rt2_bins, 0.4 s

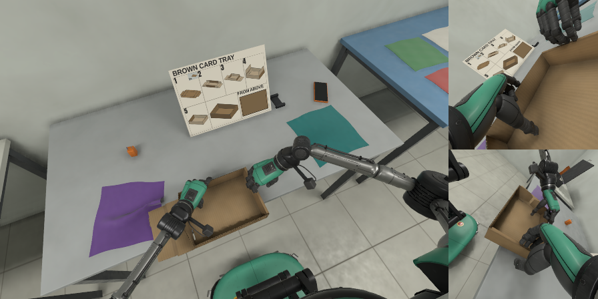R 419 -85 880, 1 0 -100, 4 100 0, 35, tips 15 21 124, 21 72 125, 4 72 125, -12 73 122, -28 74 109. L 491 111 841, 28 -25 -93, -70 61 -38, 67, tips 15 12 123, 15 -97 125, 6 -44 74, -10 -40 66, -21 -39 59. Base. Camera 201 111 1601, 49 -15 -86, -34 -94 -4

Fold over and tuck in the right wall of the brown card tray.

0 128 128 128 128 128 128 158 128 128 128 128 128 128 128 128 128 128 128 128 128 128 128 127 127 128 128 128 128 78 128 128 128 128 129 129 128 128 128 128 128 128 128 128 128 128 128 128
